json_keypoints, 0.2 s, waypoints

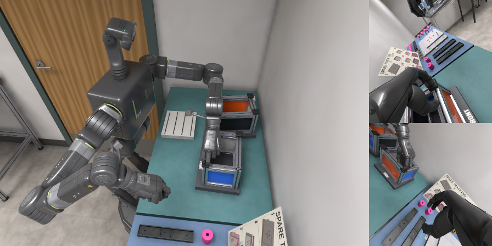R 300 -399 1173, 0 0 -100, 91 42 0, 43, tips 15 18 124, 24 75 126, 6 76 125, -10 40 66, -22 39 59. L 409 -101 1056, 1 -1 -100, -18 98 -1, 40, tips 15 -18 124, 24 -73 125, 6 -74 125, -10 -40 66, -21 -39 59. Base. Camera 548 -735 1904, -25 67 -70, 95 32 -3
{"right": {"points": [299.8, -398.4, 1292.7, 271.4, -412.0, 1172.7, 328.6, -385.3, 1172.8], "thumb": [15.0, 17.7, 124.4], "index": [24.0, 75.5, 125.8], "middle": [6.3, 76.2, 125.0], "ring": [-9.8, 39.9, 66.2], "little": [-21.7, 39.3, 59.2]}, "left": {"points": [407.7, -99.5, 1175.8, 403.3, -71.2, 1055.4, 414.2, -130.3, 1056.1], "thumb": [15.1, -18.4, 124.1], "index": [23.7, -73.3, 124.7], "middle": [6.3, -73.6, 124.6], "ring": [-9.7, -39.9, 65.9], "little": [-21.2, -38.7, 59.3]}, "base": [0.0, 0.0, 0.000]}

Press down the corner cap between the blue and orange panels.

{"right": {"points": [299.7, -398.4, 1292.6, 271.4, -412.1, 1172.6, 328.5, -385.4, 1172.7], "thumb": [15.1, 18.1, 124.4], "middle": [6.3, 76.3, 125.0], "ring": [-9.9, 39.8, 65.9], "little": [-21.4, 39.2, 58.5]}, "left": {"points": [407.6, -99.6, 1163.3, 402.7, -68.9, 1043.4, 413.8, -129.7, 1043.3], "thumb": [15.2, -18.5, 124.2], "index": [23.7, -75.3, 125.7], "middle": [6.3, -75.6, 125.6], "ring": [-9.8, -39.9, 65.4], "little": [-20.6, -38.8, 58.9]}, "base": [-0.1, 0.0, 0.000]}
